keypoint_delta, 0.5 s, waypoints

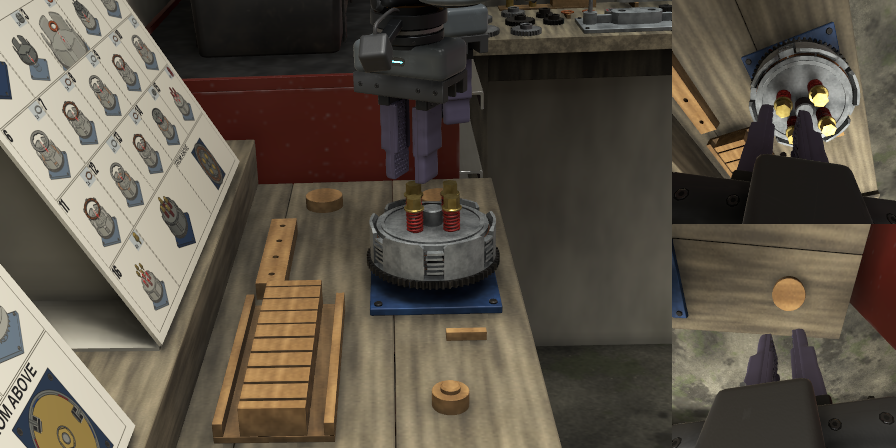R 114 349 1119, 0 100 0, -22 0 98, 17. L 56 346 936, 0 100 -1, 84 0 -55, 21. Base. Camera 468, -2 40 92, 100 5 0

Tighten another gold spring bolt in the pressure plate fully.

R500500500 L501508502501500503500500502 B500500500
